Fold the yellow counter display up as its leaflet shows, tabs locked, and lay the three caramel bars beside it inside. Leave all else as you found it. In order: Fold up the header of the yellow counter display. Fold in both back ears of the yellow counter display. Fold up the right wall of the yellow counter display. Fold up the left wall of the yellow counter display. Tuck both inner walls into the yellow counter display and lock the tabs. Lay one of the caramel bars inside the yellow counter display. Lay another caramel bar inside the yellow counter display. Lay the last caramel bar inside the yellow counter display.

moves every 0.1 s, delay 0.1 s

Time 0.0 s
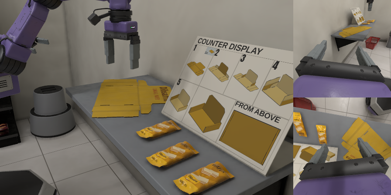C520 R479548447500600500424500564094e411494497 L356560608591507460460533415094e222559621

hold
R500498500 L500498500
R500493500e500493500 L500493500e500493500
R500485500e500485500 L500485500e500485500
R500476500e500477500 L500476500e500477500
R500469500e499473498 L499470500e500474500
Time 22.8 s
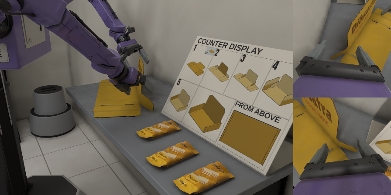C520 R492580479547567558586479453092e425492396 L489577548552567447419519445094e416487622

hold
hold
hold
hold
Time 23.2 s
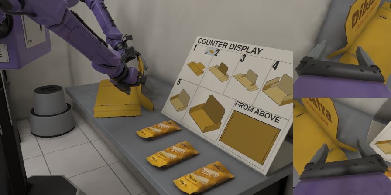C520 R492580479547566558586479453092e425492396 L489581547554567449421521443094e416489623

hold
L499500500
hold
hold
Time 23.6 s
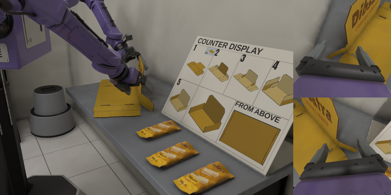C520 R493580479547567558586479453092e425492396 L489581547554567449421521443094e416489623

hold
hold
R500500497500501500500 L501500498500501500500 B500500503
R500500495 L502500495 B499500507
R500500493 L503500494500502500500 B498500513
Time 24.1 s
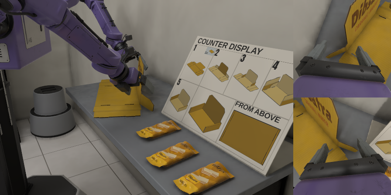C520 R493580479547567558586479453092e425492396 L488581548554567449420521443094e416489623

R500500493500501500500 L504500493 B498500518
R500500492500502500500 L505499492500502500500 B498500521
R500500491500503500500 L506500491500502500500 B497500521
R500500487500503500500 L507500487500503500500 B497500518
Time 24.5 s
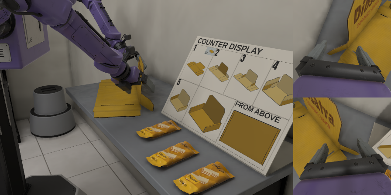C520 R493580483546567559587479456092e429492397 L487581551555567450422521441094e412489624

R499500484500503500500 L507499485500503500500 B498500515
R499500484500503500500 L506499485500503500500 B499500509
R499500485500503500500 L506500486500503500500
R498500486500503500500 L505500487500503500500
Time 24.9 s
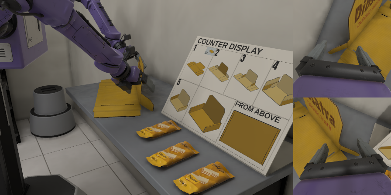C520 R493580482546566559587479455092e428492396 L487581550555567450422520441094e411489622

R498500488 L504500489500503499500
R498500492500502500500 L502500492
R499500496 L501500495500501500500
hold
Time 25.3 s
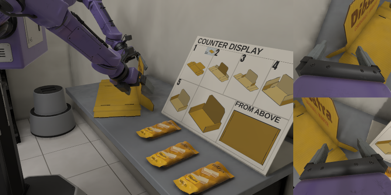C520 R492580479547566558586479453092e426493394 L488581547554567449420521443094e413489621

hold
L500500501
hold
hold
R501504507500496500500 L499508493500505500500
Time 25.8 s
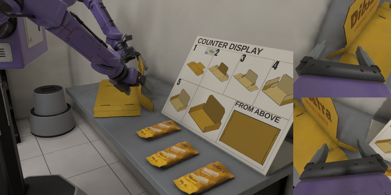C520 R492580478548566558586479453092e426492394 L488581547554567449420521443094e414489620

R502509513500491500500 L498517487500509500500
R503513519500487500500 L498524487500509500500
R503514519500487500500 L499525493
R502517514500491500500 L499519498
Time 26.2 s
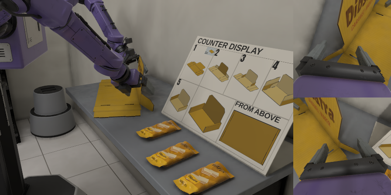C520 R493583482543567561589479460092e429492397 L488585544550567445416521450094e416493620

R500519507 L498513501500499500500
R499518501 L498506503500493500500
R500513499500501500500 L496503505500487500500
R499507496500506500500 L494503505500482500500
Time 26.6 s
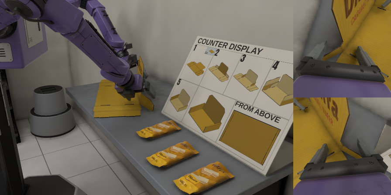C520 R493589485538567564592479467092e434498400 L488590544551567446417521447093e417498621

R499503495500513500500 L493503504500480500493
R496502494500518500500 L492504501500479500500
R494503494500520500495 L491505499500479500488
R493504495500521500500 L491505498500479501500
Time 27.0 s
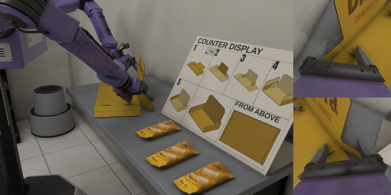C520 R492590484546567558587479455092e430505394 L486590545563566459432522430078e416502623

R492504497500522500486 L491504497500479501492
R492505499500522501500 L492505496499478501500
R491506501501522502490 L492505495498478501494
R491507502502522503500 L492505493498478501500
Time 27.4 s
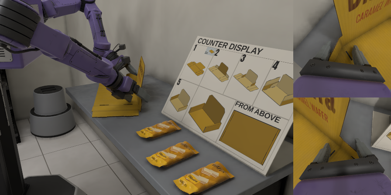C520 R490589482561566544572476435071e428513391 L482591545571566476451521415060e420504620

R491509504503522503491 L494504492498478502495
R493508505504522503500 L495504491497478502500
R493503505504522502494 L495503491496478502495
R492502507504521502500 L494502489494479501500
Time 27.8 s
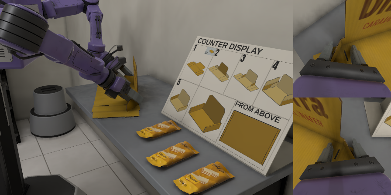C520 R488591483568567531556479420060e431515394 L481591544574567490471519406056e424505615

R492501508504521502495 L494501487493479501495
R492501510505521502500 L496501485492479500500
R493500511506521502496 L497500482493480500500
R493499514507521502500 L498500479494485500500
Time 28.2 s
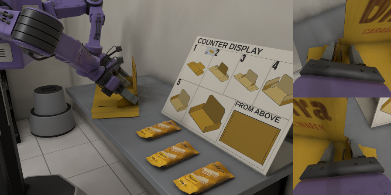C520 R485592485572567517535485408050e437517401 L479591540574568503494511401047e430507607

R493499517507519502500 L499500478496490500500
R493499522506514502497 L499500487497496500496
R493500526505508501500 L499500498498500500505
R496500514 L498499516
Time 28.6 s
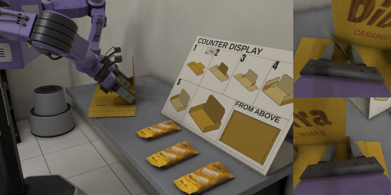C520 R483591490573568504513492401046e443519411 L478591534572568511510506401045e435510599

R498500498501502500510 L497499526500501500531
R501500482 L497498529
R503500473500500500529 L497495526500500500517
R503499470 L497478523501500500500
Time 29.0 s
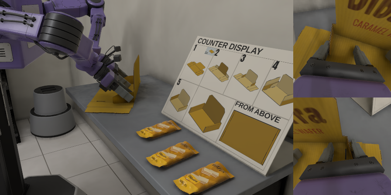C520 R482591490573568503509494401070e443519411 L478591542572568510509505401089e430508607

R502496473500499500518 L496461523500500500496
R499482482499499500500 L494456531498500499500
R496467491499497500500 L492465542495500499467
R491461503501493500500 L487484552495500499500
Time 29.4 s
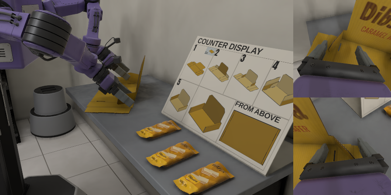C520 R483588482573568504510494401094e438516402 L476579550573568509509504400076e419502620

R487465512504488501489 L483502557496500500460
R484478524505485501500 L478520552498499500460
R484488533505482501472 L478531543500499500472
R484498543503481501500e510505512 L483527527
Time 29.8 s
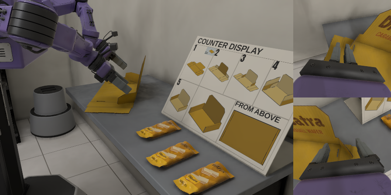C520 R479578485572568514521497402083e435513398 L472579567573568506509500400017e402505633

R484504549501480500465e515509520
R485510553500480500500e520510528 L498505504500500500500
R485515553500481500474
R487520553501482500500 L500500500
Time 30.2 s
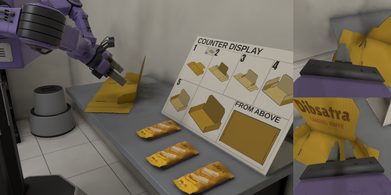C520 R474578501566568531542499409020e439515404 L467586574573568507509500400000e395509637

R488523550501483500500
R492518536501488500500
R496510519500493500500
hold
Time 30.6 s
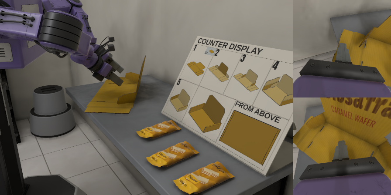C520 R470585518559568544560500420000e446520416 L467586574573568507509500400000e395509637

hold
hold
R503484494500500500514 L502488495500508500514
R506470487499500499522 L503477490500516500500
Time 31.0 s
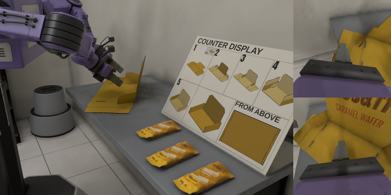C520 R470586519558568545561500421000e446520416 L467586574573568507509500400000e395509637

R513465473497500498500 L504467485500522501500
R518475460495500496519 L503464483500524501507
R525487449494499495500 L504464483500524500500
R529494443494499495519 L505464483500525499507
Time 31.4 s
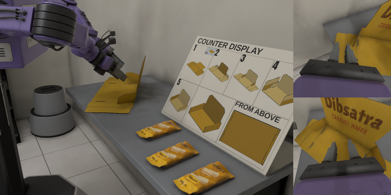C520 R473576511559568543561496421041e442513408 L468577570572569492489500401021e386508639

R530497440494499495500 L506466481499525499500
R530497439493499495520 L507468479499525500506
R529497439493499495500 L509472474498524501500
R528497442493499495500 L512476470498524502507
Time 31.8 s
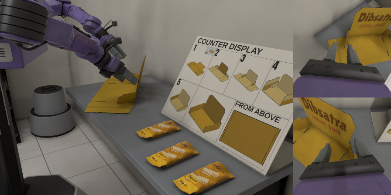C520 R484574489563567538562486423081e426510390 L470564563566568469458500409034e380507640

R520498458 L516481465498524502500
L519484461498524503507
L521486458498524503500
R501500500 L522488456497524503506
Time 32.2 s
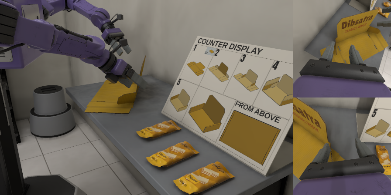C520 R490574476565567536562480424081e419510385 L475558552555569453437498422048e389499637

L522489454497524503500
L522490453497524504507
L522490453497524504500
L522490453497524504507
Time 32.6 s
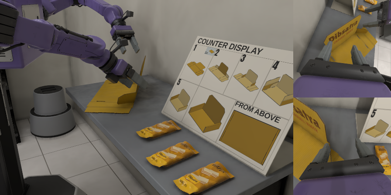C520 R490574476565567535562480424081e419510385 L482554538537570439418493443061e405494629

L521492454497524504500
L519494456497524504500
L516501460497524503500
L514509464497524503494
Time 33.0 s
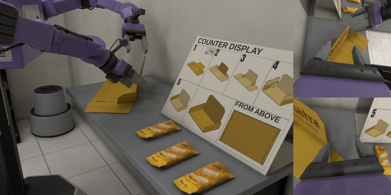C520 R490574476565567535562480424081e419510385 L491551520512569429405487471068e424500614

L510519469498524503500
L507528472499523503483
L501538473499518502500
L497543474499513501500
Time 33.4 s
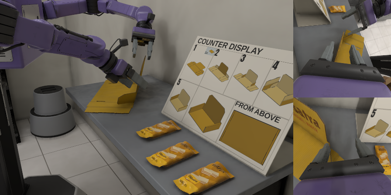C520 R490574476565567535562480424081e419510385 L494556511492568427401483496050e433506602

L496533481
hold
L498506498
hold
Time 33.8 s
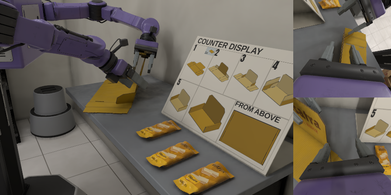C520 R490574476565567535562480424081e419510385 L493566504483567428402482507050e437512593

hold
L500504499
hold
L498504499502500500470
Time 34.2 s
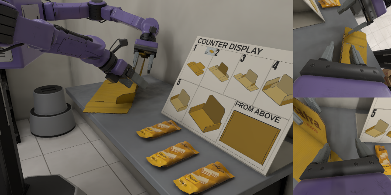C520 R490574476565567535562480424081e419510385 L493566504483568429402483507050e437512593

L496504498510502499500
L495503498513503499460
L497501498510502500481
L499500500
